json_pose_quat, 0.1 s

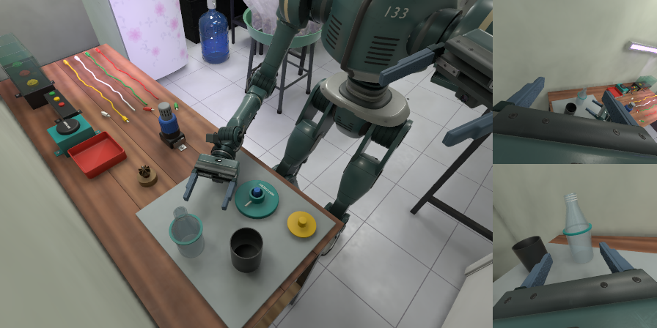R 583 -59 85, 86 50 -11, 50 -86 1, 90. L 426 231 464, 87 -41 -27, -43 -90 2, 110. Base. Camera 779 278 683, -45 -45 -77, -71 70 1
{"right": {"position": [0.583, -0.059, 0.085], "rotation": [0.170, -0.718, -0.198, -0.645], "gripper": 0.090}, "left": {"position": [0.426, 0.231, 0.464], "rotation": [0.138, 0.778, -0.169, 0.589], "gripper": 0.110}, "base": [0.000, 0.000, 0.000]}

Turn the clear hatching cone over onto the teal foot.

{"right": {"position": [0.594, -0.061, 0.079], "rotation": [0.166, -0.710, -0.184, -0.659], "gripper": 0.096}}
